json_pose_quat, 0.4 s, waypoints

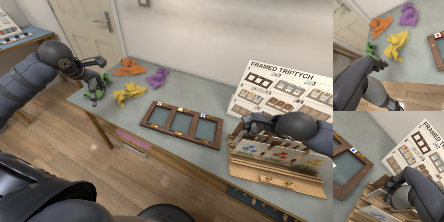R 520 -180 137, 0 0 -100, 99 10 0, 0, tips 15 40 124, 24 54 126, 6 54 125, -10 40 63, -21 39 57. L 423 436 227, -14 -6 -99, -90 -40 15, 96, tips 15 12 123, 21 -106 124, 4 -106 125, -13 -107 122, -28 -104 102. Base. Camera 124 27 612, 62 23 -75, 35 -94 0
{"right": {"position": [0.520, -0.180, 0.137], "rotation": [0.000, 0.670, 0.743, 0.001], "gripper": 0.000, "thumb": [0.015, 0.040, 0.124], "index": [0.024, 0.054, 0.126], "middle": [0.006, 0.054, 0.125], "ring": [-0.010, 0.040, 0.063], "little": [-0.021, 0.039, 0.057]}, "left": {"position": [0.423, 0.436, 0.227], "rotation": [0.064, 0.835, -0.544, -0.044], "gripper": 0.096, "thumb": [0.015, 0.012, 0.123], "index": [0.021, -0.106, 0.124], "middle": [0.004, -0.106, 0.125], "ring": [-0.013, -0.107, 0.122], "little": [-0.028, -0.104, 0.102]}, "base": [0.000, 0.000, 0.000]}

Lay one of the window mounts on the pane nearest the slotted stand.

{"right": {"position": [0.520, -0.180, 0.162], "thumb": [0.016, 0.056, 0.119], "index": [0.022, 0.046, 0.122], "middle": [0.005, 0.047, 0.122], "ring": [-0.010, 0.040, 0.058], "little": [-0.021, 0.039, 0.053]}, "left": {"position": [0.424, 0.436, 0.227]}}
